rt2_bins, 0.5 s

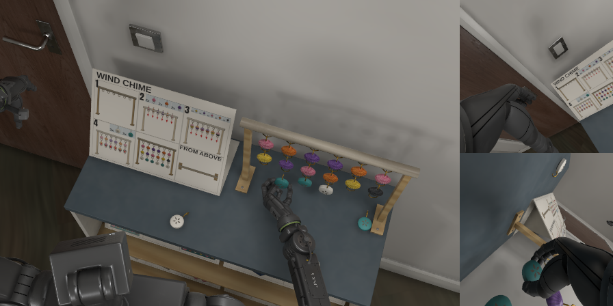R 534 -302 869, 98 -17 -13, 17 99 0, 33, tips 13 16 105, 20 61 105, 6 62 105, -8 35 48, -18 34 43. L 477 308 1237, 0 0 -100, -100 0 0, 81, tips 13 10 103, 18 -89 104, 3 -90 105, -11 -90 102, -24 -88 86. Base. Camera -169 -264 2455, 44 7 -90, 15 -99 0

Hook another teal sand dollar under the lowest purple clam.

0 139 127 123 128 128 128 196 128 128 128 128 128 128 128 128 128 128 129 127 128 129 127 128 128 128 128 128 128 0 128 128 128 128 128 128 128 128 128 128 128 128 128 128 128 128 128 128
